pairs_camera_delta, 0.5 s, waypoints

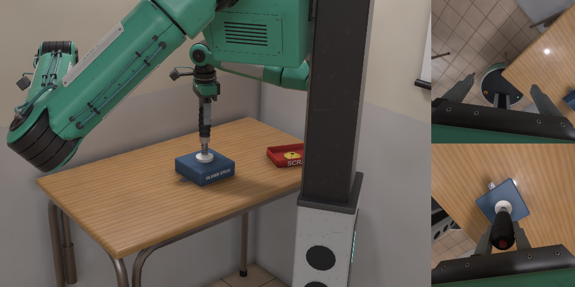R -33 -78 1838, 0 91 41, -28 -39 88, 36. L -352 -3 1413, -1 91 41, 31 -38 87, 110. Base. Camera 869, 1 -91 -41

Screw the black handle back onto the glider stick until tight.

R: position x=-2 y=+0 z=-1 rotation rx=+0.2 ry=-0.2 rz=+0.4 grip=+12 | L: position x=+0 y=+0 z=+0 | base forward=+0 left=+0 turn_left=+0.0
